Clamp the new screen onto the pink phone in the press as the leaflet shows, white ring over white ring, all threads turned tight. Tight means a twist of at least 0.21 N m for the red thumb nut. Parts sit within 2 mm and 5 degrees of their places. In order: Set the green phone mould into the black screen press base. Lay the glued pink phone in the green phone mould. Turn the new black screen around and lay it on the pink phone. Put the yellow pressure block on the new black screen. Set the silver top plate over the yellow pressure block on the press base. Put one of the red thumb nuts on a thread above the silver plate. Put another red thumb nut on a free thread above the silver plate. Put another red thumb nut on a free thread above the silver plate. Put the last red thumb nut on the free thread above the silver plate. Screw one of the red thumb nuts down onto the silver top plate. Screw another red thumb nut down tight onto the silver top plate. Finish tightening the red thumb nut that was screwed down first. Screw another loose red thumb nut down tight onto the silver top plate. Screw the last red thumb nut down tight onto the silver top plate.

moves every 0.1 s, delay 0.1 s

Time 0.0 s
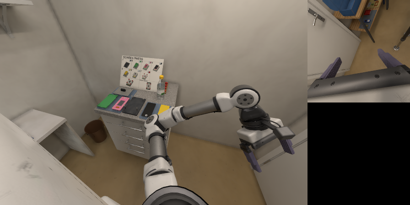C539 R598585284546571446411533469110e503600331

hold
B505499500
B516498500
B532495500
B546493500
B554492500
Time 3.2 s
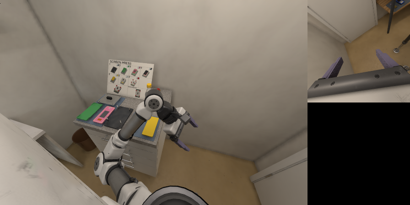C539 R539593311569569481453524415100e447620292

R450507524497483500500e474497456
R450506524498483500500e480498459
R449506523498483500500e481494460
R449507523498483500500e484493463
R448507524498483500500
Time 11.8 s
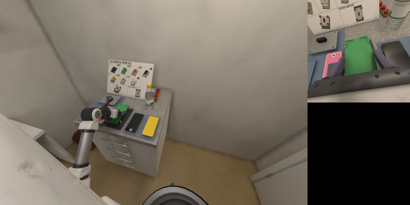C539 R442621376521563575596500473085e436627253

R500514500
R500507500
R500503499
hold
R500500500
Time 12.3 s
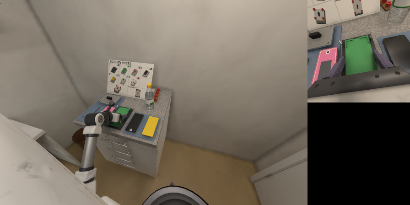C539 R442628376521563575596500473085e439632252

hold
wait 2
R500500503
R500501506500501500500
R500503505
R500504502
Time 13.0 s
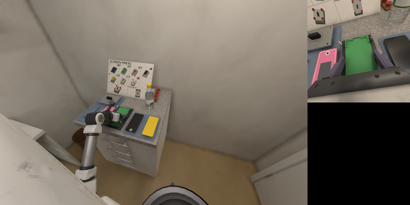C539 R442628378521563575596500472085e439632254

R500503500
hold
hold
R500501500500500500513
hold
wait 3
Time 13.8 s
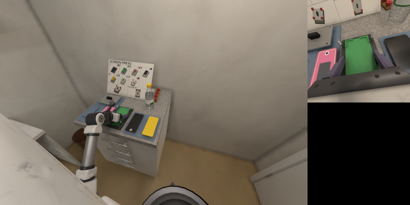C539 R442629378522563575596500472085e440632254

hold
hold
hold
R499494500
R497487500500500500494
R489482500
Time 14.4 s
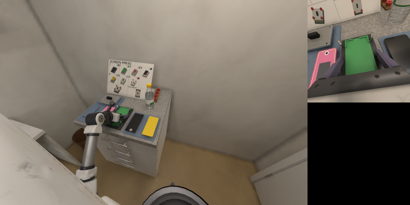C539 R442629378522563575596500472098e439632254

R478483500501500500500
R464488499
R454493498502499500494
R451496498
R455498499501500500500
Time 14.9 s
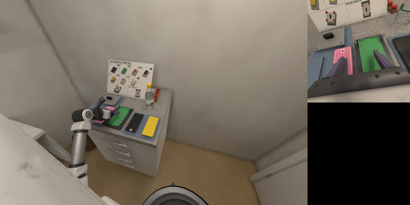C539 R427621377521561576596500473086e435625254

R468498499501500500500
R481498499
R491499500
R496499500
hold
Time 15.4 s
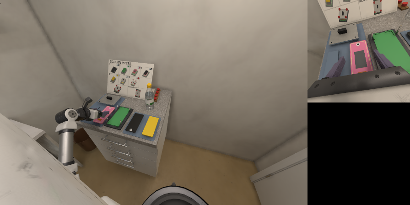C539 R412620377522560577596500473086e432621256

R499500500
hold
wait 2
R501505503500500500495
R502510506
R503516509500501500500
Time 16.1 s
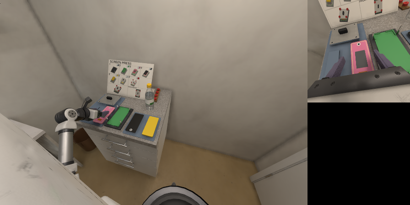C539 R412621377521560577596500473086e432621256

R504518510
R503517508
R501512504
R500506501
hold
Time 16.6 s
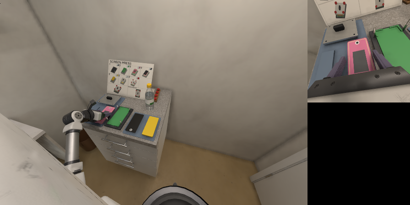C539 R413629381522560577596500472081e434624258

hold
R500500500500500500492
hold
hold
R500500500500500500492
hold
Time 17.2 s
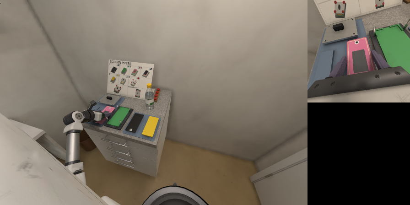C539 R414630381522560577596500472074e434624258

R500500500500500500492
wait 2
R500493500
R500485500
R503473499
R509465497
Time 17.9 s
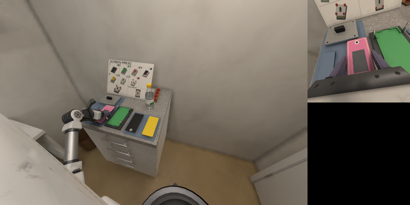C539 R414626381522560577596500472073e433623258

R521465494
R533471492
R543483490
R547495489
R542509490500501499500
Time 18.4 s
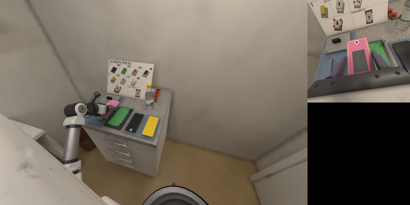C539 R429612377521560577596501473073e431620256

R532519492e517527495
R519526495e519528496
R509529498e517523495
R502523500e513516497
R500514500e510513500
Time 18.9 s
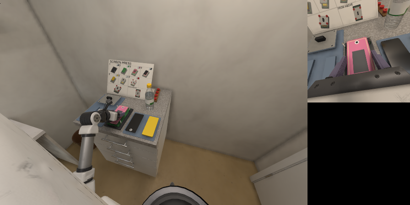C539 R441623374523560577596500472073e439632253

R500507500
hold
R499500500
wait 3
R500500499
R500500500
R501501504
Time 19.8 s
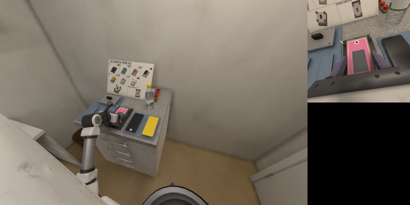C539 R441626374523560576596500472073e442635253

R501502508
R501505507
R501506503
hold
hold
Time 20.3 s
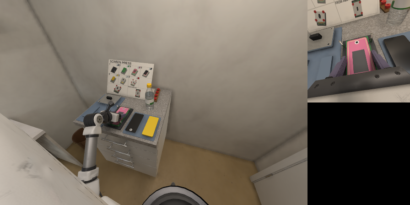C539 R442628377523560577596500472073e442636254

R500501500500500500500
hold
R500502500500500500513
hold
hold
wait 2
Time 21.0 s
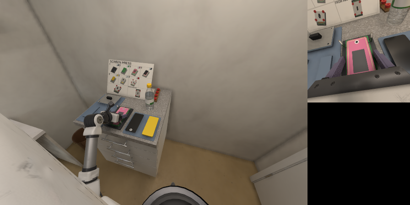C539 R442628377522560577596500472086e443636254

hold
R500495500
R501492500500502500500
R502491499498508501500
R504492497495516502500
R508493494493525504500
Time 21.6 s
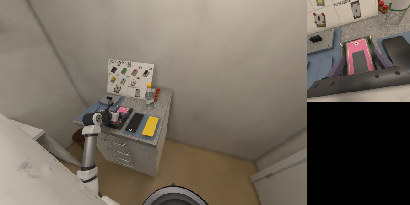C539 R442625377526561575594500467086e441633255

R512492490492532505497
R514492488492535506500
R515493487492536507500
R514495486493536509500
R513496486494536510500
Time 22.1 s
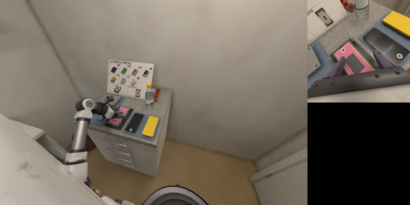C539 R448622371553573542562500421083e431616266

R513496486496536510500e493462524
R512497486497536510500e490452517
R511497486499536511500e491449514
R510498487500535511500e494448512
R510499488501536511500e498450513
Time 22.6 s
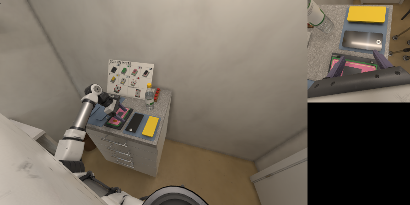C539 R455620364552585500500501400083e427594277

R509499488503536511500e500452510
R509499489504536510500
R509499490505536509500e503465504
R510500491507536508500e503462502
R509499491508535507500e502472499
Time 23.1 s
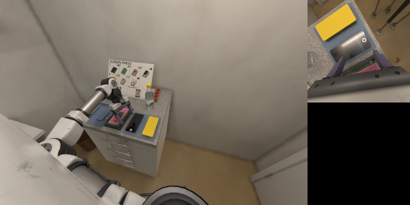C539 R460619358527594479438500422083e427572282

R509500491508535506500
R509501493509536505500
R511502494510536504500
R511503494510536502500
R511506495510535500500
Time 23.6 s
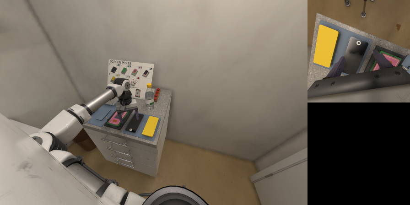C539 R465619354504599485403500477083e427564280

R509507496509532500500
R506506498507523500500
R503505499504514499500
R501503500502507499500
R500501500501503499500
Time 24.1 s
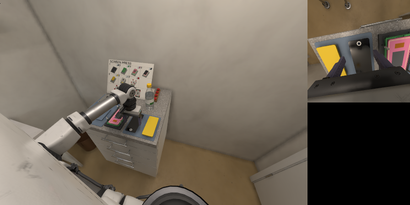C539 R469622352500600499403500525083e424568274

hold
R500501500500500500500
hold
hold
hold
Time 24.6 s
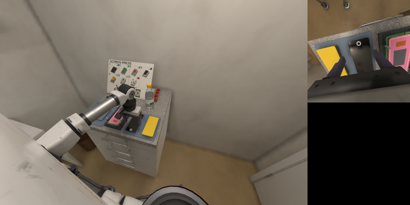C539 R469623352500600500404500528083e424568274

R499504503
R499509506
R499514508
R498517508
R499516505
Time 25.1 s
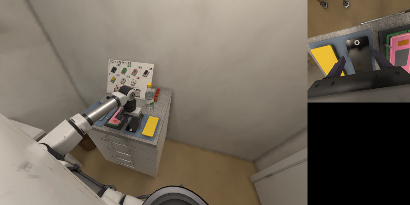C539 R468627355500600500404500528083e425570275

R500512502
R500507500
hold
hold
R500499500500500500495
hold
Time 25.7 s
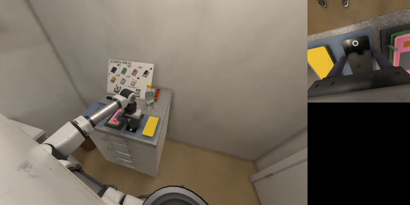C539 R468632355500600500404500528083e425573276

hold
hold
R500500500500500500495
hold
R500500500500500500495
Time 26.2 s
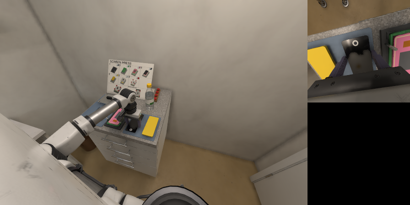C539 R468631355500600500404500528073e425572276

hold
R500500500500500500495
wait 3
R500493500
R500487500
R500485500500498500500
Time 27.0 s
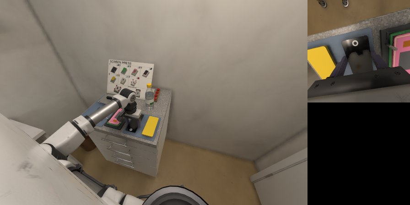C539 R468629355500600500404500528070e425571276

R500487500500495500500
R499488501500487500500
R498488502500478500500
R495487504500470500500
R493486505500466500500
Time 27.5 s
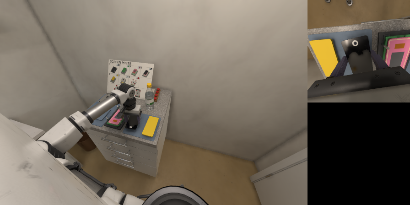C539 R468623356500600500400500510070e425568276

R491487507500464500500
R490489509500463500500
R489491510501463500500
R488493510501464500500
R487494511501464500500
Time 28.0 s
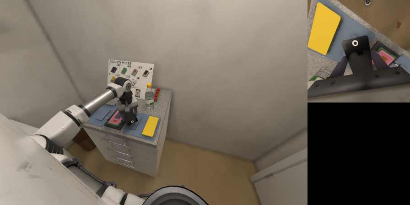C539 R463617360500600500416500446070e426563278

R487495511500463499500
R486496511500463499500
R486497511500464500500
R486498511500464501500
R486499511501463500500
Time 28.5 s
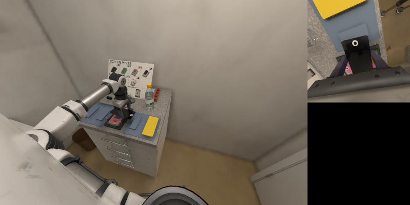C539 R456615366501600500468500405070e428560280

R486500511501463500500
R486501511500463500500
R487502512500463500500
R487502512501464500500
R486503511501464500500
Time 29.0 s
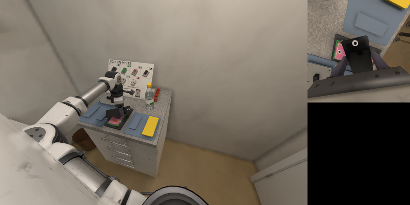C539 R448615371500600500535500406070e430558283

R486505510500463500500
R488507510500463500500
R490508509500465500500
R492510506501469500500
R495510504501476500500
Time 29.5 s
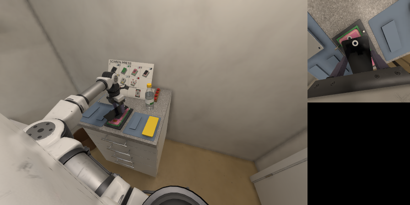C539 R442618377500600500586500448070e432558287

R497511502500486500500
R499512501500494500500
R500512500500498500500
R500510499
R500507500
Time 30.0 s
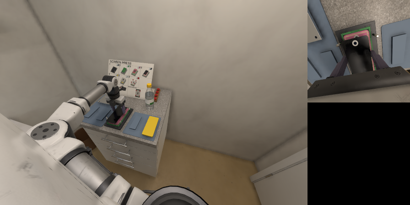C539 R440624378500600500596500471070e432561288

hold
R500501500
R500501500
hold
hold
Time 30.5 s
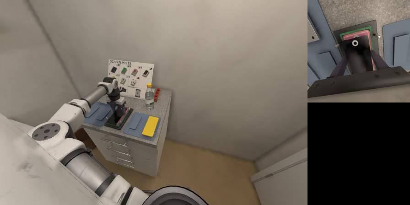C539 R440626378500600500596500471070e431562288

hold
R502500502
R505500504500499500500
R506502504
R504503504
R502503503
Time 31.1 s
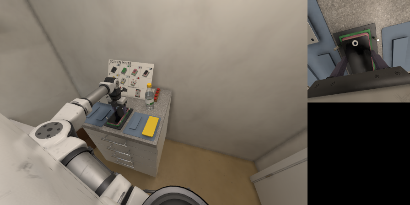C539 R442627379500600500596500472070e432562290

R501502501
hold
R500501500
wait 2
R500501500500500500513
hold
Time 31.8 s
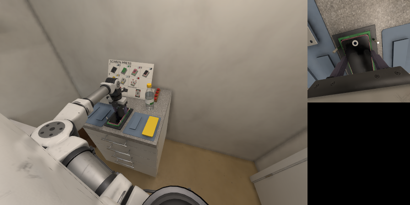C539 R442628380500600500596500472070e433563290

hold
hold
hold
hold
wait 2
R501494500501500500500
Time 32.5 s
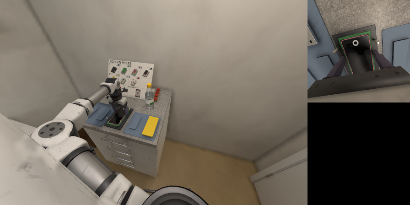C539 R442628380500600500596500472083e433563290

R503488499502500500500
R514485493507500498500e490497481
R523486488510500497500e485502472
R517491490507500498500e488513480
R507497497503500499500e494527495
